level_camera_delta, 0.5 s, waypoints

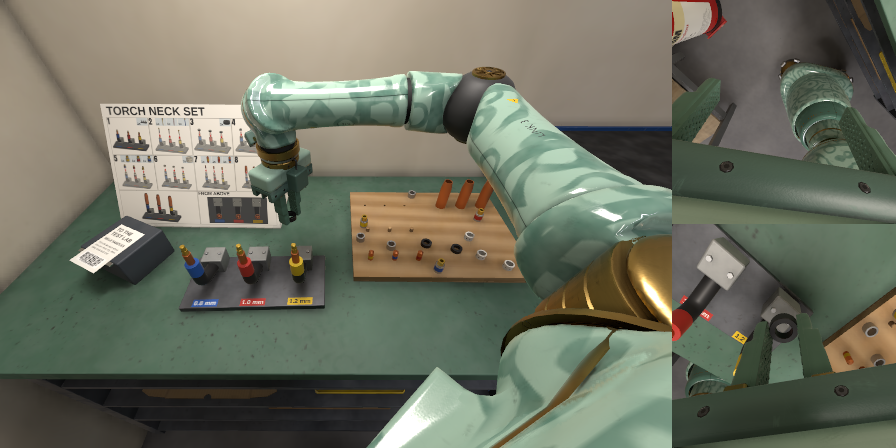R -92 365 409, 2 100 0, 55 -1 84, 24. L -409 215 -46, 0 100 0, 77 0 64, 110. Base. Head -40 44. Camera 513, 0 69 72, 100 0 0

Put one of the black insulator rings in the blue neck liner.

R328464401500503502476 L500500500500500500500 B500500500
